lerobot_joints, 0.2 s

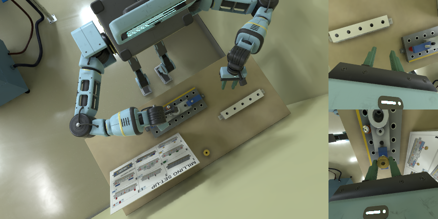R joints 117 41 -83 112 -86 97 -25, 456 -168 109, 0 0 -100, 99 12 0, 31. L joints 111 57 -74 122 -99 82 36, 492 212 133, 35 -20 -91, -49 -87 0, 39. Torso joints 414. Base. Camera 558 -179 1199, -12 6 -99, 52 86 -2
{"right_j1.pos": 117.3, "right_j2.pos": 41.0, "right_j3.pos": -82.7, "right_j4.pos": 112.4, "right_j5.pos": -85.8, "right_j6.pos": 97.1, "right_j7.pos": -25.4, "right_grip.pos": 28, "left_j1.pos": 111.5, "left_j2.pos": 56.8, "left_j3.pos": -73.9, "left_j4.pos": 122.4, "left_j5.pos": -99.3, "left_j6.pos": 82.4, "left_j7.pos": 36.0, "left_grip.pos": 35, "t1.pos": 413.7, "forward.pos": 0.0, "left.pos": 0.0, "turn_left.pos": 0.0}

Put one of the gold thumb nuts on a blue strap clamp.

{"right_j1.pos": 116.6, "right_j2.pos": 41.3, "right_j3.pos": -83.0, "right_j4.pos": 112.6, "right_j5.pos": -86.5, "right_j6.pos": 96.6, "right_j7.pos": -25.6, "right_grip.pos": 0, "left_j1.pos": 111.5, "left_j2.pos": 56.7, "left_j3.pos": -73.9, "left_j4.pos": 122.3, "left_j5.pos": -99.3, "left_j6.pos": 82.4, "left_j7.pos": 36.0, "left_grip.pos": 35, "t1.pos": 413.7, "forward.pos": 0.1, "left.pos": 0.1, "turn_left.pos": 0.0}
